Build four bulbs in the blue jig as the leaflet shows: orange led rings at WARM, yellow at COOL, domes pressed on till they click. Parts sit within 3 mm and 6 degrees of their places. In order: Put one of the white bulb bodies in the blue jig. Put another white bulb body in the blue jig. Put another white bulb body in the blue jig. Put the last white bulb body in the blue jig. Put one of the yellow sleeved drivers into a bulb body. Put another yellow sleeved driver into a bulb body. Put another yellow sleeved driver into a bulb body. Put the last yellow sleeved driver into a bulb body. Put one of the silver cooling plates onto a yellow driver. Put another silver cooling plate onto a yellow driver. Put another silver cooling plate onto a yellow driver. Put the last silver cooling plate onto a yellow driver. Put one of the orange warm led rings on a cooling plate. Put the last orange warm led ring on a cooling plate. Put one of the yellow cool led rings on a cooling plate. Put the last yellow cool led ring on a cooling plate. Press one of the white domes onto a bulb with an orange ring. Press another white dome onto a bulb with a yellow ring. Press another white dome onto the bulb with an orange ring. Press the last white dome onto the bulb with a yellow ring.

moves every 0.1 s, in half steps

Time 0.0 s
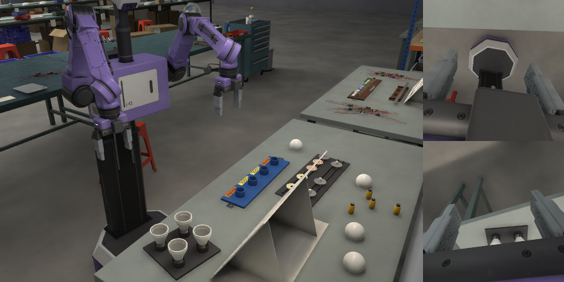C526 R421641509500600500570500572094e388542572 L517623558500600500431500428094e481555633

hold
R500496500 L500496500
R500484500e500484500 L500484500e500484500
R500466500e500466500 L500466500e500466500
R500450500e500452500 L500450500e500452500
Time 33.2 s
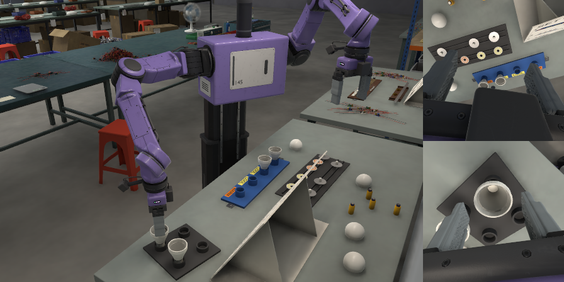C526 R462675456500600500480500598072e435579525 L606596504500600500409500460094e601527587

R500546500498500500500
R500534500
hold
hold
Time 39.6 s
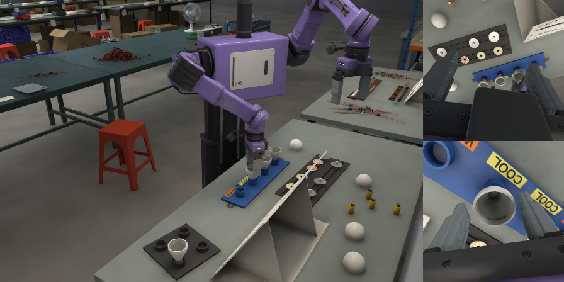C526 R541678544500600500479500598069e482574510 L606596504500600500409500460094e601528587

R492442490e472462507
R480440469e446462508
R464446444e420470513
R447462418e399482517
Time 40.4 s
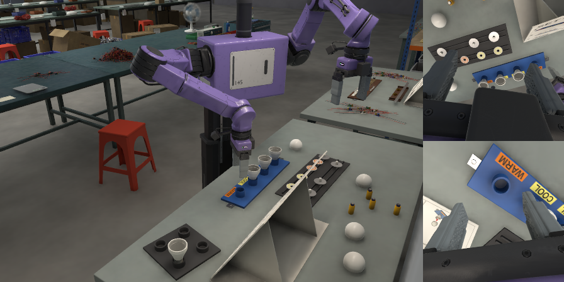C526 R526666520500600500480500598075e454568516 L606596504500600500409500460094e601528587

R433508383e438520525
R435510383498502502500e451520521
R437510384e464520515
R437510384
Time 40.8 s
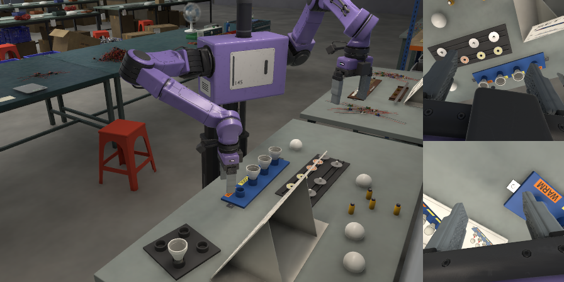C526 R514667499500600500480500598075e444572520 L606595504500600500409500459094e601528587

R440508382
R440508380500502500500
R442506381
R442504381e512518490
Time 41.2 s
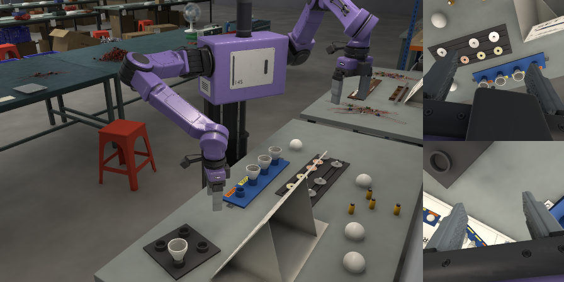C526 R502669475500600501481499598075e442574520 L606596504500600500409500460094e601527587

R440502382
R437502384
R433500387
R429496392498502502500
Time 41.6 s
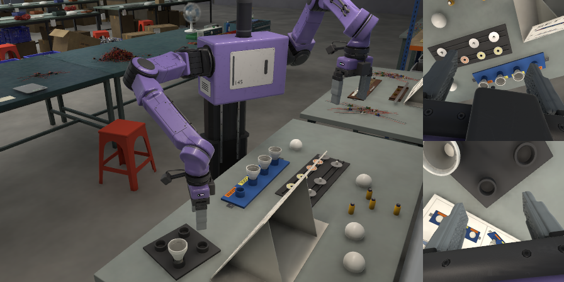C526 R491669457500600501481499598075e447578518 L606595504500600500409500460094e601527587

R428494398
R435492416
R447494439
R467496463
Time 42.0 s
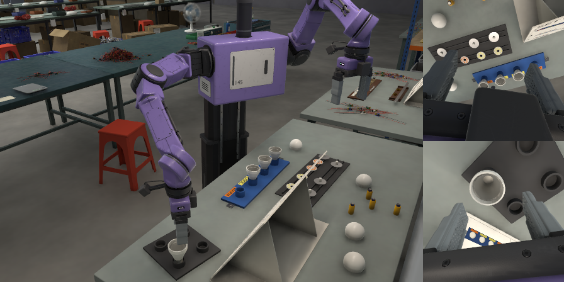C526 R478668440500600500482500598075e453582514 L606596504500600500409500460094e601527587

R485496483
hold
hold
R500500500
hold
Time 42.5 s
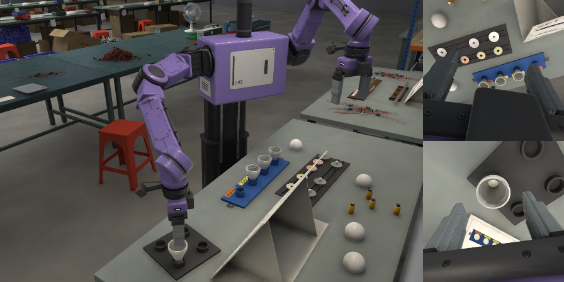C526 R477668439499600500482500598075e454582514 L606595504500600500409500460094e601527587

R500510500500500500497
R498528500500500498497
R498546500e511532496
R498560500e515538497
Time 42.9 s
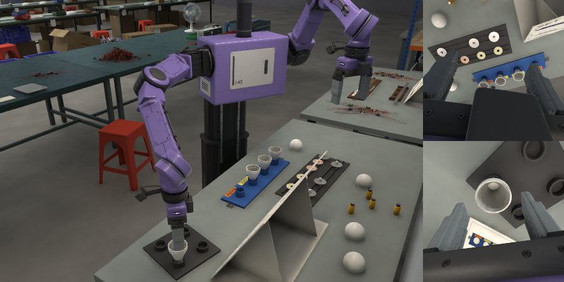C526 R476672439500600500482500598072e455585514 L606595504500600500409500460094e601527587

R502558500e517538495
R500546500
R500526500
R500512500
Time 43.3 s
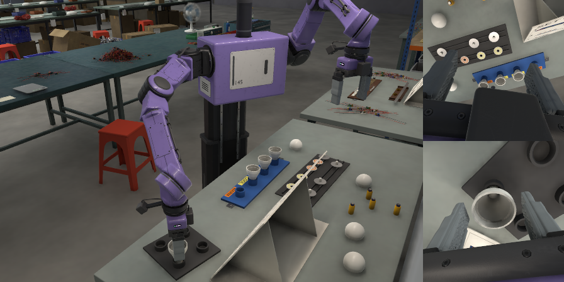C526 R476681439500600500482500598072e458591513 L606596504500600500409500459094e601527587

hold
hold
hold
R500500500500500500477
hold
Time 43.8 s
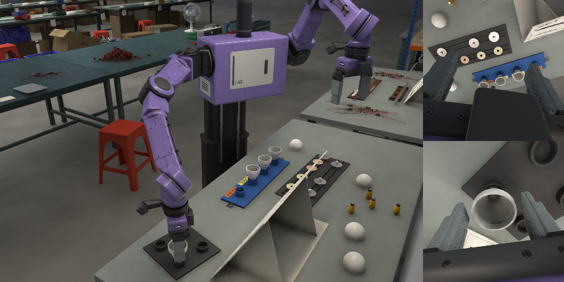C526 R477681439500600500482500598070e458591513 L606596504500600500409500460094e601527587

hold
hold
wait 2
R500482500
R500464502
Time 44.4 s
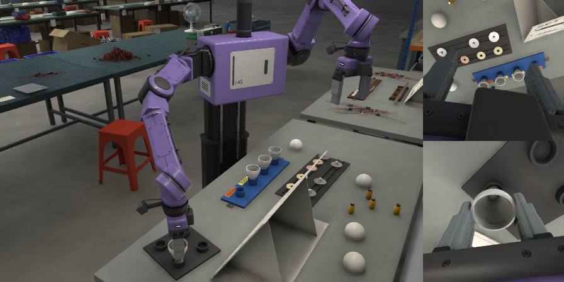C526 R477680439500600500482500598054e458591513 L606596504500600500409500459094e601527587

R504444509
R512438521
R528440544
R543452570
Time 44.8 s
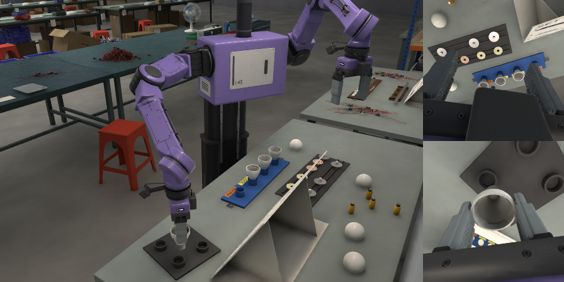C526 R480670444500600499482501598054e452583515 L606596504500600500409500460094e601527587

R559468593e443462530
R569482607
R571494614
R571500614
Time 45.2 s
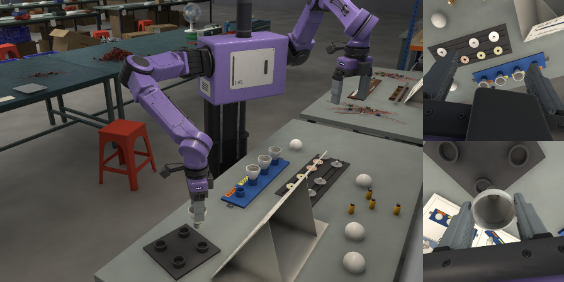C526 R492666462500600499482501598054e443576520 L606595504500600500409500459094e601528587

R571506614
R571508614e491494506
R569508615
R567506617
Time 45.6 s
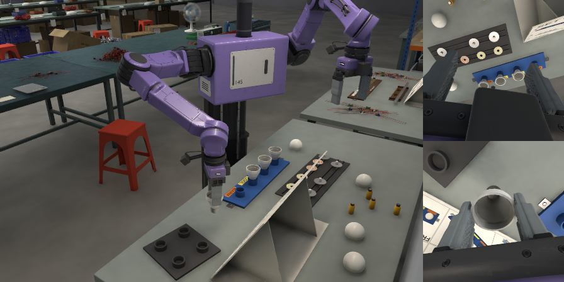C526 R504668483500600499482501598054e441574522 L606596504500600500409500459094e601527587

R564502619
R562500618
R562500618e531486486
R562500618e538490481
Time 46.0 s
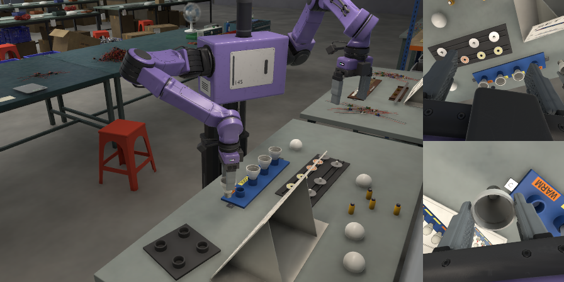C526 R516668504500600499482501598054e444571520 L606596504500600500409500460094e601527587

R559502616
R556502607
R545502584
R533502560
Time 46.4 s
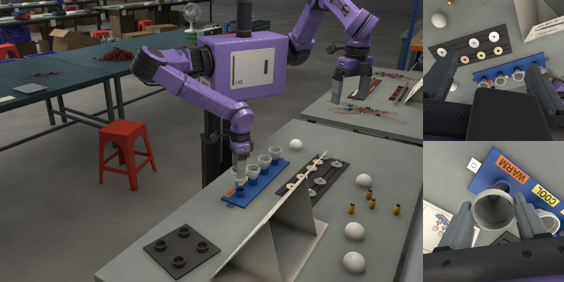C526 R526668522500600500482500598054e454569516 L606596504500600500409500460094e601527587

R518500532
R507500514
hold
hold
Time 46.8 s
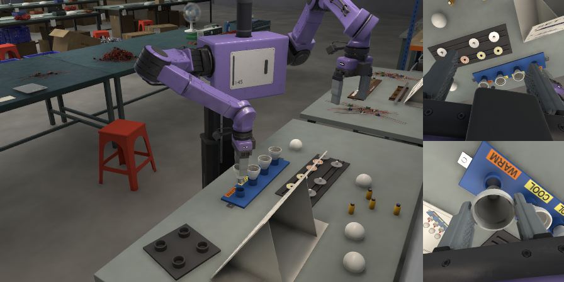C526 R527668524500600500482500598054e457568515 L606596504500600500409500460094e601527587

hold
R498514500
R498530498e503520494
R496542497e512526492
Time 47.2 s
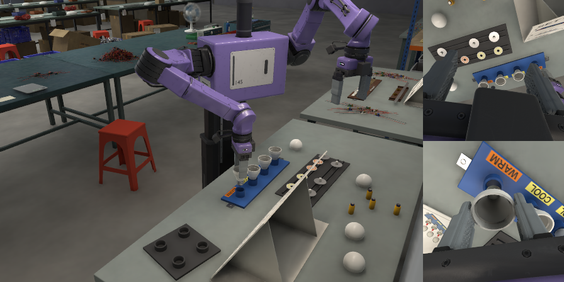C526 R527672524500600500482500598054e457570514 L606596504500600500409500460094e601527587

R498542498e512526492
R498538500e509522494
R500532502
R500526500
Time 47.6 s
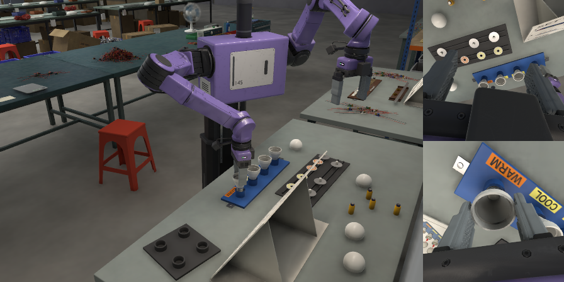C526 R527678524500600500482500598054e459574513 L606596504500600500409500460094e601528587

R500524500
R500516500
hold
hold
hold
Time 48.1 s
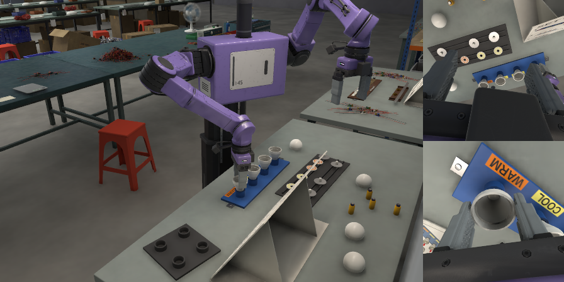C526 R527681524500600500482500598054e461576512 L606596504500600500409500459094e601528587

R500500500500500502515
hold
hold
hold
